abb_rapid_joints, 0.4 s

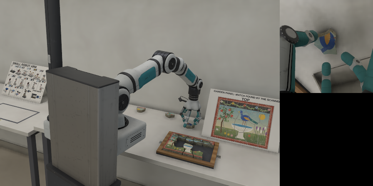R joints 4 67 55 0 58 59, 762 -47 49, 0 0 -100, 45 -89 0, 56, tips 0 -36 147, 113 -37 129, 21 29 147, -21 29 147, -113 -37 129. Torso joints 715. Base. Camera -648 -639 746, 77 55 -33, 59 -80 5
MoveAbsJ [4.0,66.9,55.4,0.1,57.7,59.1], vmax, fine, tool0;
g_MoveTo 55.9;
Set_thumb [0.0,-36.1,147.1];
Set_index [112.7,-36.9,129.3];
Set_middle [21.4,29.0,146.7];
Set_ring [-21.1,28.8,146.7];
Set_little [-112.7,-36.8,129.3];
Set_torso [715.2];
Set_base [0.0,0.0,0.0];

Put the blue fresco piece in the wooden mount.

MoveAbsJ [4.0,69.5,54.5,0.1,55.9,58.9], vmax, fine, tool0;
Set_thumb [0.0,-36.2,147.1];
Set_index [112.6,-36.9,129.4];
Set_middle [21.5,29.0,146.6];
Set_ring [-21.2,28.8,146.6];
Set_little [-112.6,-36.8,129.3];
